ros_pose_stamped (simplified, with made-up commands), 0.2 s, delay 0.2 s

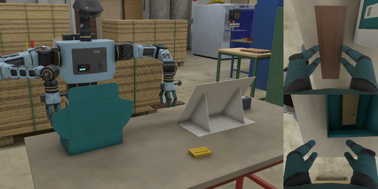R 330 -249 926, 0 0 -100, 100 1 0, 74, tips 19 -45 131, 19 45 131, -19 45 131, -19 -45 131. L 304 399 898, 1 0 -100, 100 -3 1, 53, tips 19 34 131, 19 -35 131, -19 -35 131, -19 34 131. Base. Camera 1554 -425 1388, -85 44 -28, 46 89 0
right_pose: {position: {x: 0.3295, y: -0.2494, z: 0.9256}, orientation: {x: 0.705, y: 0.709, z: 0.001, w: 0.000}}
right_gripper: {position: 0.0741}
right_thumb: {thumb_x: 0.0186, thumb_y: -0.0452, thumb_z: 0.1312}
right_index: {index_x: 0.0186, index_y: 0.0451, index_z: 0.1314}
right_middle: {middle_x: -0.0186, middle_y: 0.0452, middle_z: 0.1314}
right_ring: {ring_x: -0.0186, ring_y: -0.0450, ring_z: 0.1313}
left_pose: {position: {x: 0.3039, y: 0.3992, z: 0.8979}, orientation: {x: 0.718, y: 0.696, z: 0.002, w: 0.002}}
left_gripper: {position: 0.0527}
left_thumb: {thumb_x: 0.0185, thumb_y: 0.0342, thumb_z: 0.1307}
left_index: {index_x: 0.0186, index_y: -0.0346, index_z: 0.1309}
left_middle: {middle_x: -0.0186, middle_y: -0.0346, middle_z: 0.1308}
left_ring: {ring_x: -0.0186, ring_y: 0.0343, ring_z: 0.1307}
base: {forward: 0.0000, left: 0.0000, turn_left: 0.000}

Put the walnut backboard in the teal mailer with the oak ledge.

right_pose: {position: {x: 0.3306, y: -0.2496, z: 0.9252}, orientation: {x: 0.704, y: 0.710, z: 0.001, w: 0.000}}
right_gripper: {position: 0.0745}
right_thumb: {thumb_x: 0.0186, thumb_y: -0.0454, thumb_z: 0.1312}
right_index: {index_x: 0.0186, index_y: 0.0454, index_z: 0.1314}
right_middle: {middle_x: -0.0186, middle_y: 0.0454, middle_z: 0.1313}
right_ring: {ring_x: -0.0186, ring_y: -0.0453, ring_z: 0.1313}
left_pose: {position: {x: 0.3261, y: 0.2583, z: 0.9155}, orientation: {x: 0.714, y: 0.700, z: 0.001, w: 0.002}}
left_gripper: {position: 0.0378}
left_thumb: {thumb_x: 0.0185, thumb_y: 0.0240, thumb_z: 0.1292}
left_index: {index_x: 0.0186, index_y: -0.0172, index_z: 0.1281}
left_middle: {middle_x: -0.0186, middle_y: -0.0172, middle_z: 0.1278}
left_ring: {ring_x: -0.0186, ring_y: 0.0174, ring_z: 0.1277}
base: {forward: 0.0000, left: 0.0001, turn_left: 0.000}
